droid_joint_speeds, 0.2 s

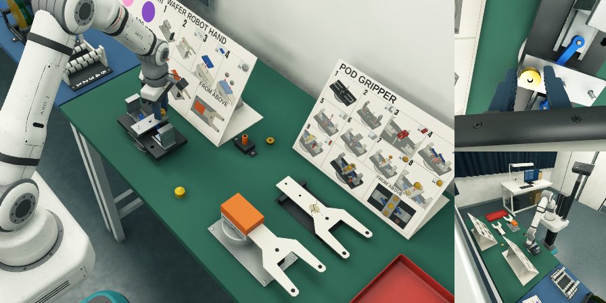R joints -21 42 102 0 36 -94, 565 191 92, -1 0 -100, -91 -42 1, 31. Torso joints 605. Base. Camera 24 -737 1142, 42 49 -76, 75 -66 0

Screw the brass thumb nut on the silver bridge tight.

[-0.02, 0.00, 0.00, -0.06, -0.01, -1.72, 0.72, 0.000, 0.000, 0.000, 0.00]
